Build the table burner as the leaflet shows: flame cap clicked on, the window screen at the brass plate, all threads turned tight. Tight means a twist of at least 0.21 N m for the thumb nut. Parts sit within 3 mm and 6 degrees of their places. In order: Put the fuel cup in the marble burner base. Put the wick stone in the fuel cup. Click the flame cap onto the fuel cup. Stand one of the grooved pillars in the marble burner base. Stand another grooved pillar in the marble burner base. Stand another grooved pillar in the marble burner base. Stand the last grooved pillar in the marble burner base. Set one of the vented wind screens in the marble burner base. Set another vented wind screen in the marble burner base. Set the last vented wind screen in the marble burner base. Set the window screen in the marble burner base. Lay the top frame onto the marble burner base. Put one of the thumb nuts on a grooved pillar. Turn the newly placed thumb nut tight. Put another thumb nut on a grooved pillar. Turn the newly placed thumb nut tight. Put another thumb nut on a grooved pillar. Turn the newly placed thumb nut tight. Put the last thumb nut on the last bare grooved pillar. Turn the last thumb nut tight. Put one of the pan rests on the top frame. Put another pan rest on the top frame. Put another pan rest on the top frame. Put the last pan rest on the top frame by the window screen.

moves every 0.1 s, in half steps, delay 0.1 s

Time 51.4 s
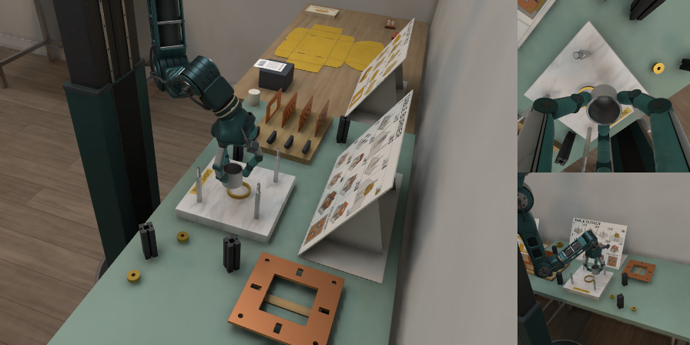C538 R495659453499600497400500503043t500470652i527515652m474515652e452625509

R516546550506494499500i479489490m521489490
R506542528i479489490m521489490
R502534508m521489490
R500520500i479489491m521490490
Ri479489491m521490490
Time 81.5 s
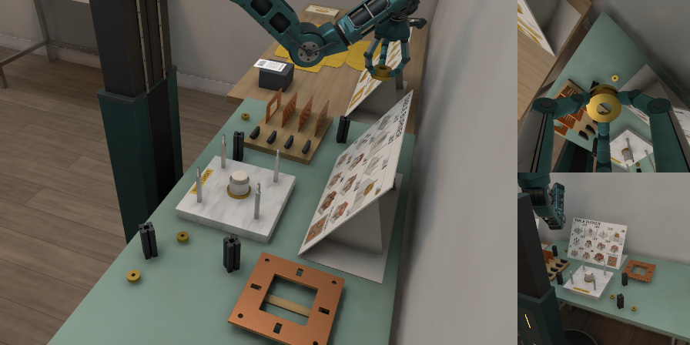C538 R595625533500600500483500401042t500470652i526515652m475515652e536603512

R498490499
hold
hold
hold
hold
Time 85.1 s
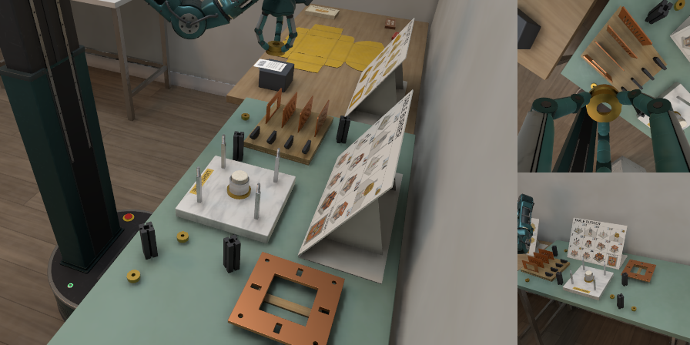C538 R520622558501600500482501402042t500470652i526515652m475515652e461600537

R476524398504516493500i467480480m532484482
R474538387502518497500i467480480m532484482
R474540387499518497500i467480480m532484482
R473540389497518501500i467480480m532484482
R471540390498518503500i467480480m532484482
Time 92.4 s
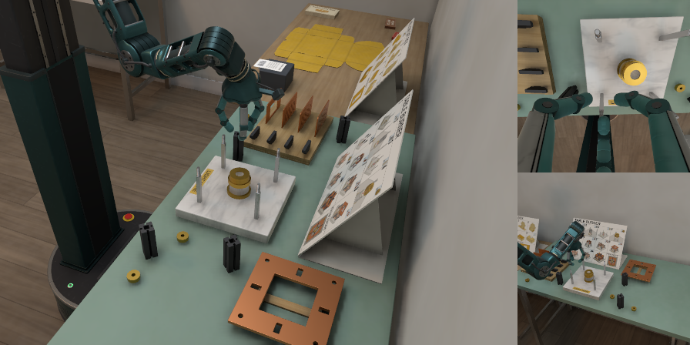C538 R498648484500600499420500440038t500472652i523514651m477514651e434613507

R498522614500528500500
R496540594500524500500
R497556566501516498500
R498558537503510499500
R500546512
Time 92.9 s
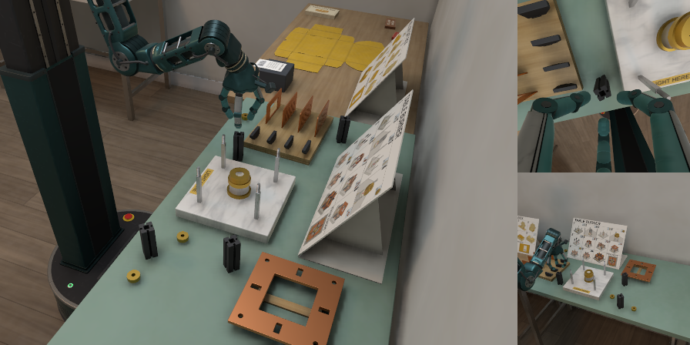C538 R496657508500600500409500458045t500469652i527515652m473515652e424621523

R500526500
R501510498
hold
hold
R499506502
R499514502
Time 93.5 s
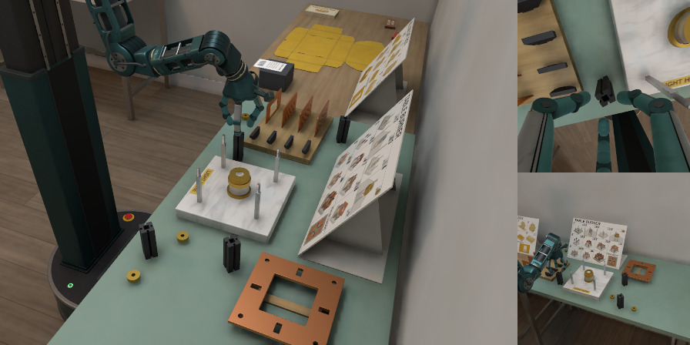C538 R497662509500600500409500459045t500469652i527515652m473515652e421622525

R499522502
R500526500
R500530500
R500528500
R499524502
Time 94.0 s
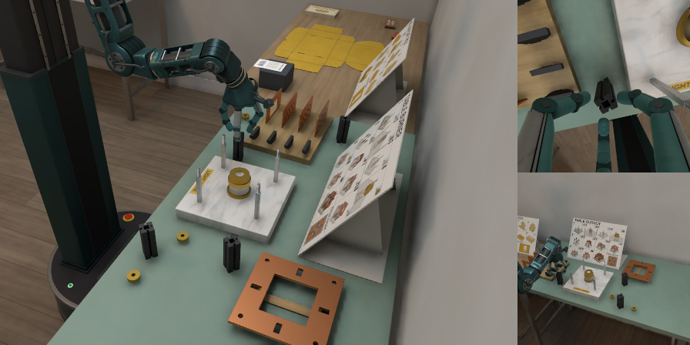C538 R497668509500600500409500459045t500469652i527515652m473515652e420622525

R500518500
R500510500
hold
hold
Rt500503500i498499500m502499500
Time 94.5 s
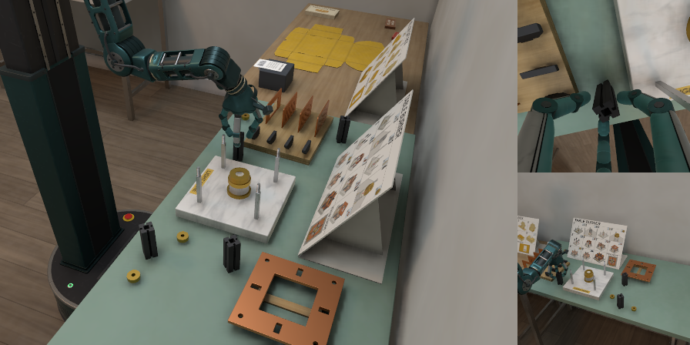C538 R496672509500600500409500459045t500469652i527515652m473515652e419622525

Rt500505500i497498500m503498500
hold
Rt500505500i497498500m503498500
Rt500505500i497498500m503498500
Rt500505500i497498500m503498500
Rt500505500i497498500m503498500
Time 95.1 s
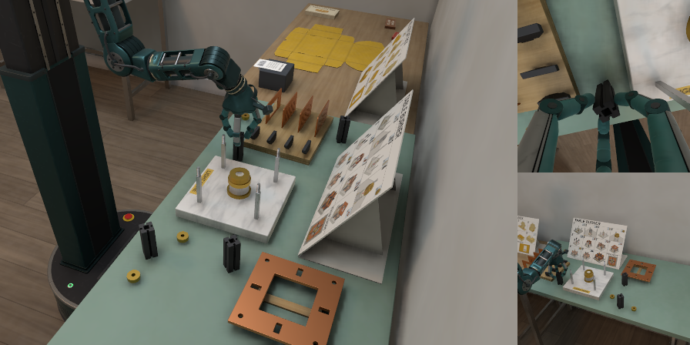C538 R496672509500600500409500459033t500476653i523513652m478513652e419622525

Rt500499500i501500500m501500500
Rt500507497i492495497m508495497
Rt500514493i483490491m517490491
Rt500518492i479488489m520488489
Rt500513494i485491492m517490491
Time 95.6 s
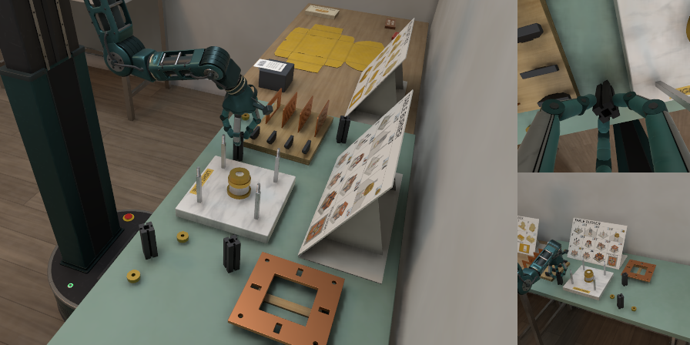C538 R496672509500600500409500459028t500479652i520511651m479512652e419622525

R500494500i487492494
R500474500
R500452500t500513494i486492493
R501446498m518489491
R500454500t500515493i484491491m519488489
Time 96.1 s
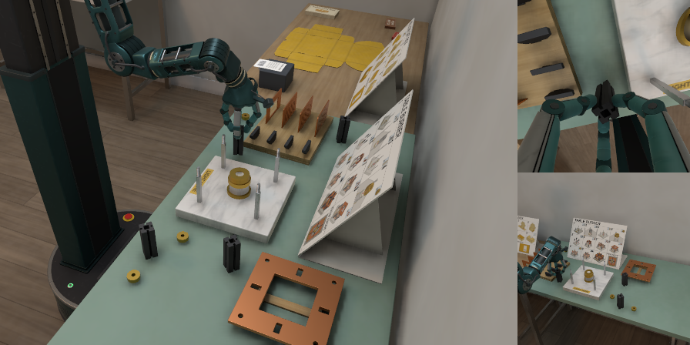C538 R496665509500600500409500459028t500479652i519511651m479512652e420622525

R500472500t500517492i482490490m522487488
Rt500518491i480489489m523486486
Rm523486486
Rm523486486
R500494500t500519491i486493493m522486487
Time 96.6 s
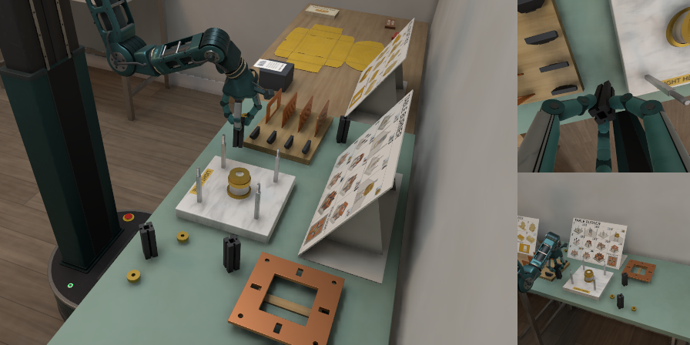C538 R496660509500600500409500459024t500479652i515509649m480512651e421622525

R499470497500502500500i487493493m522486487
R497440493500508500500i487493493m522485487
R490414478503516499500i487493493m522485487
R484402462503522499500m522485487
R474406439502526501500m521484487
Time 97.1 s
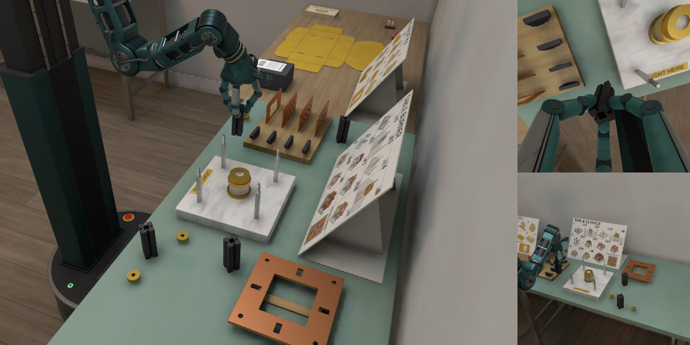C538 R495646506501600501406501467024t500479652i515509650m480512651e424621523

R465422424503526502500t499519490m521484487
R465448420503522502500m521484486
R470476427502516501500m521483486
R481506455t499520490m521483486
R492524486t499519491i488493494m521483487
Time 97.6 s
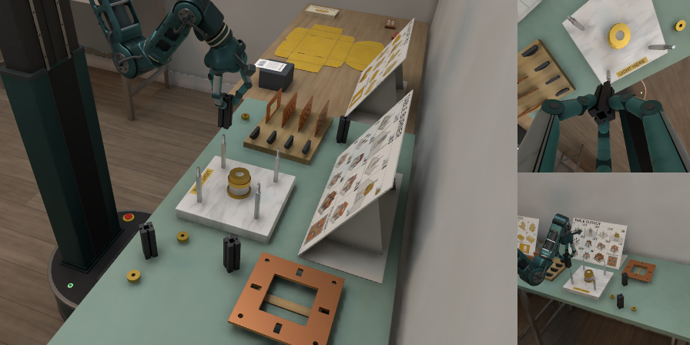C538 R487632487501600503401502485024t500479652i515509650m480512651e429617513

R499522502t499519491m520483487
R501508503t499519491m520482487
Rt499519490m520482486
Rt499520490m520482486
R499500497t499520490i489493494m520482486
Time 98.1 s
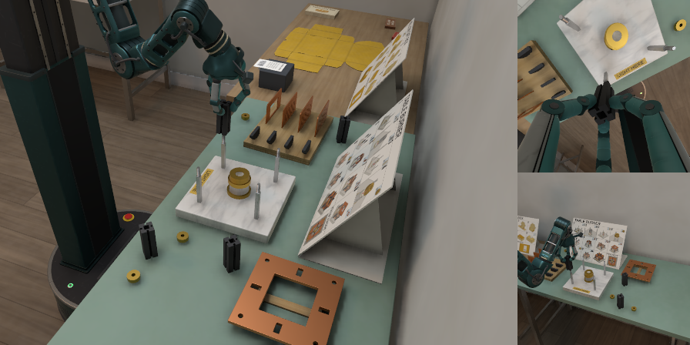C538 R487636487501600503401501485024t500479652i515509650m480512651e427618513

R499502494504498498500t499519490m520481486
R498504492507496493500t499519490m520481486
R498504492507498493500t499519490i489494494m520481486
R498508496t499519490i490494495m520481486
R498510499t499519490m520481486
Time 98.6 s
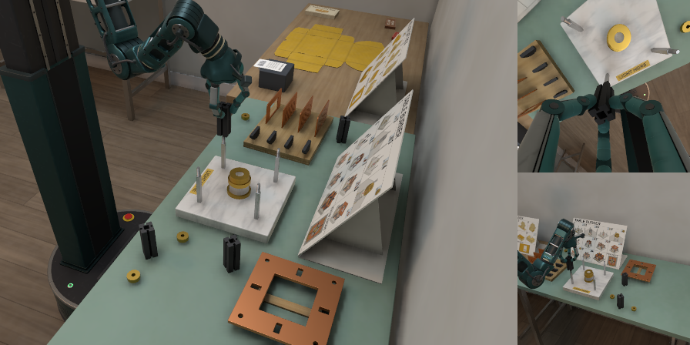C538 R487637485504600507401506484024t500479652i515509650m480512651e425618512

R500512500t499519490m520481486
R500512500t499519490i490494495m520480486
R499512502t499519490i491494495m520480486
R500510500t499519490m520480486
R500510500t499519491m519480486
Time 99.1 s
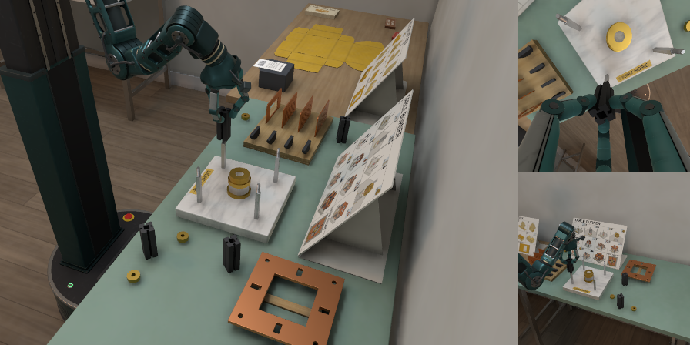C538 R487640486504600507401505484024t500479652i515509650m480511651e424619513

R500510500t499519490i491495496m519480486
R500512500t499519490i492495496m519480486
R500512500t499519490m520479486
R500510500t499519490m519479486
R500510500t499519490i492495496m519479486
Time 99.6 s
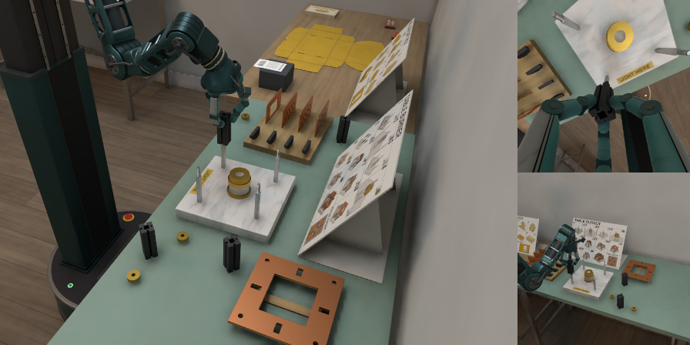C538 R487643485504600507401505484024t500479652i515509650m480511651e423620514

R500510500t499520490i493495496m519479486
Rt499520490m519479486
R500500500t499520490m518479486
Rt499520490i493495497m518479486
Rt499520490i493496497m518479486
R500502500t499520490i494496497m518479486
R499508502t499520490i494496497m518479486
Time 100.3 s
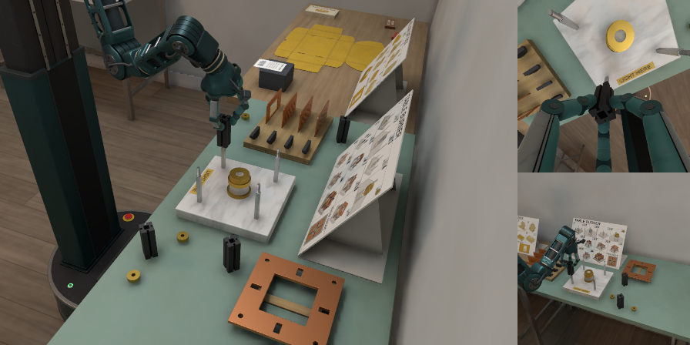C538 R487645485504600507401505484025t500479652i516509650m480511651e422620515

R499516502t499520490i494496497m518479486
R499524502t498520490i494496497m518479486
R499530502501498498500t498520490i494496497m518479486
R499536502t498520490i494496497m518479486
R500538500500500500500t498520490i494496497m518479486
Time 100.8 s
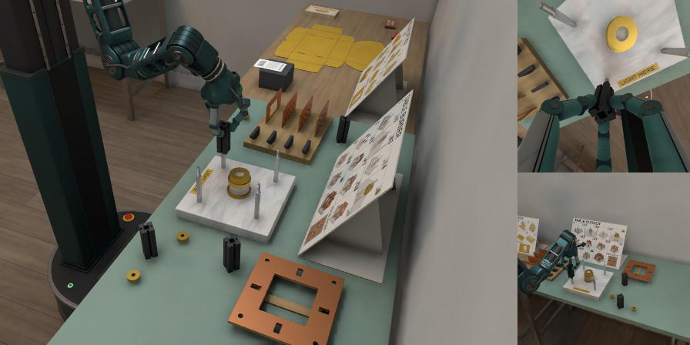C538 R487651486505600508402506483025t500479652i516509650m480511651e420621516

R500538500t498520490i494496497m518479486
R500536500t498520490i494496497m518479486
R500534500t498520490i494496497m518479486
R500530500t498520490i494496497m518479486
R499524502t498520490i494496497m518479486
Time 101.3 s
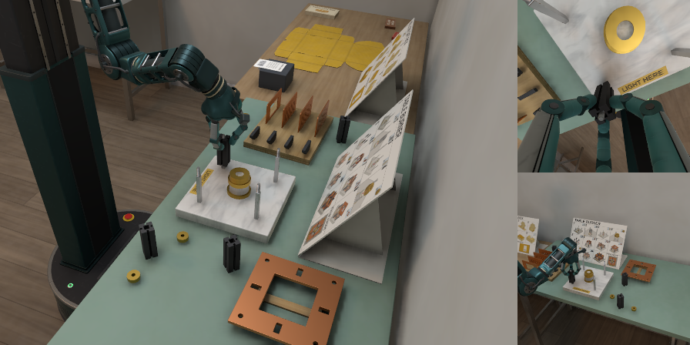C538 R487661485504600508402505483025t500479652i516509650m480511651e418622518

R499518502t498520490i494496497m518479486
Rt498520490i494496497m518479486
Rt498520490i494496497m518479486
Rt498520490i495496497m518479486
Rt498520490i495496497m518479486
R500500500t499513494i496497498m514488492
Rt500503499i499499500m503496499
Rt500499500i501500500m499500500
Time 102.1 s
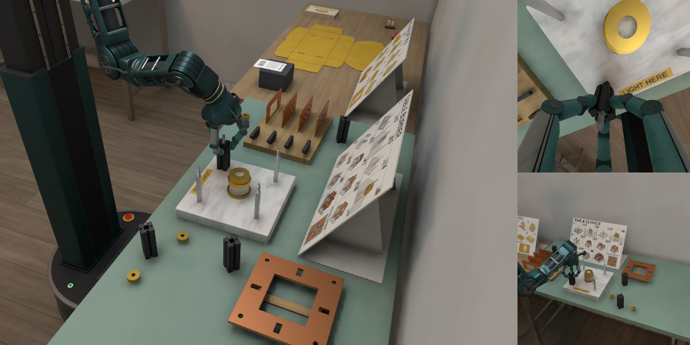C538 R487664486504600508402506483025t500479652i516509650m480512651e417622519

Rt500499500i501501500m499501500
Rt500499499i502501500m499501499
Rt500498499i503501500m498501499
hold
Rt500498500
R500494500i503502501m499500501
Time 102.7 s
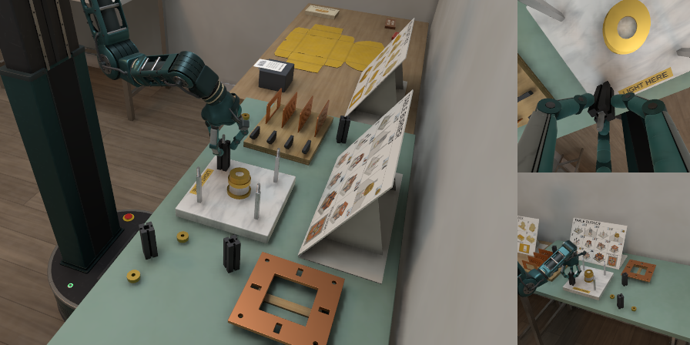C538 R487664486504600508402506483032t500475651i519511650m477513651e417622519

R500474500t500498501i504502501
R500454500t500495501i507504502m497502502
R498442496500502500500
R490438482499506502500
R475448449499512502500i502501500
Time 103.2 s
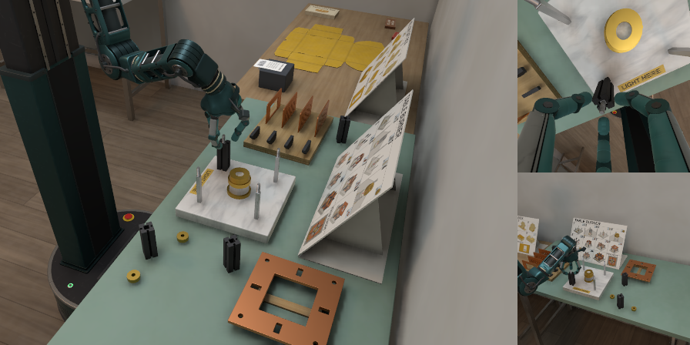C538 R486656485505600507402506484042t500470652i525514652m474515652e418622518

R459464418498520503500t500499500
R451482401500526504500i501501500
R448496397500530504500
R447500396498534503500
R446500398497538505500
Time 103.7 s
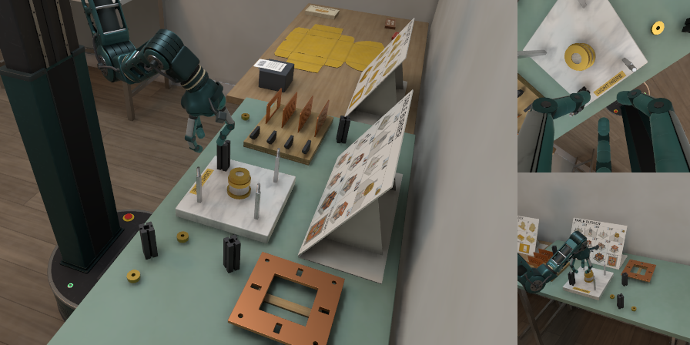C538 R478648467504600506400504500045t500469652i527515652m474515653e419619508

R447500399497538505500
R448500397495538504500
R447500396495538504500
R448504397496534502500
R449514400496530502500
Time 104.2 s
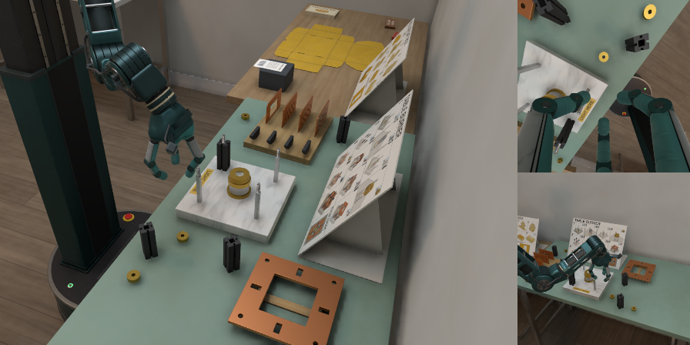C538 R462648437502600503407500538045t500469652i527515652m474515653e418615497

R451528408496528502500
R463546430496522502500
R478558456496514502500
R491552480
R499536497497502501500
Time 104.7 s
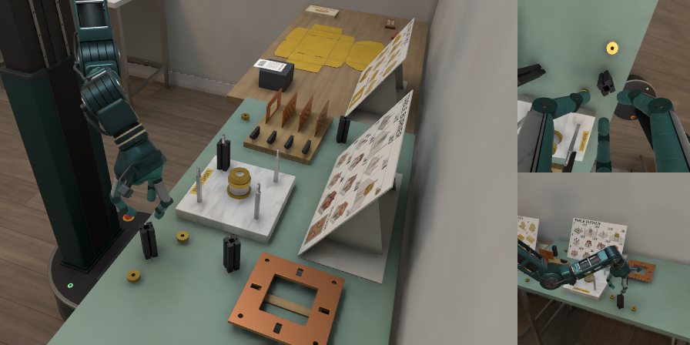C538 R451657415500600501418499557045t500469652i527515652m474515653e416610487

R502518504
R501506503
hold
hold
R501508498
